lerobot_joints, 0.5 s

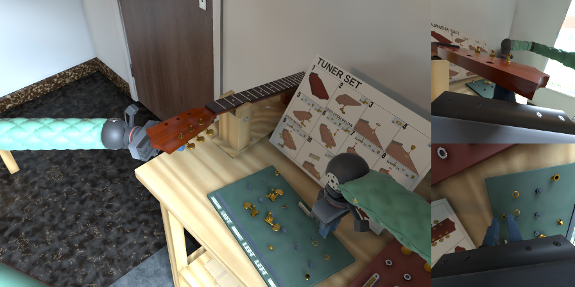R joints 109 57 -113 117 -84 80 -3, 683 -283 867, 0 0 -100, -87 49 0, 20. L joints 80 64 -92 117 18 36 -118, 676 127 973, 6 -99 16, -100 -7 0, 0. Torso joints 517. Base. Camera 73 -295 1719, 62 33 -71, 46 -89 -1
{"right_j1.pos": 109.3, "right_j2.pos": 57.3, "right_j3.pos": -112.5, "right_j4.pos": 117.2, "right_j5.pos": -83.7, "right_j6.pos": 79.5, "right_j7.pos": -3.4, "right_grip.pos": 18, "left_j1.pos": 79.6, "left_j2.pos": 63.7, "left_j3.pos": -92.0, "left_j4.pos": 117.3, "left_j5.pos": 18.2, "left_j6.pos": 36.2, "left_j7.pos": -117.7, "left_grip.pos": 0, "t1.pos": 517.3, "forward.pos": 0.0, "left.pos": 0.0, "turn_left.pos": 0.0}

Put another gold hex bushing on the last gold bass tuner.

{"right_j1.pos": 109.2, "right_j2.pos": 57.1, "right_j3.pos": -112.5, "right_j4.pos": 117.2, "right_j5.pos": -83.7, "right_j6.pos": 79.5, "right_j7.pos": -3.2, "right_grip.pos": 18, "left_j1.pos": 79.1, "left_j2.pos": 63.6, "left_j3.pos": -91.4, "left_j4.pos": 117.3, "left_j5.pos": 19.0, "left_j6.pos": 36.4, "left_j7.pos": -118.4, "left_grip.pos": 0, "t1.pos": 517.9, "forward.pos": 0.1, "left.pos": 0.0, "turn_left.pos": 0.0}
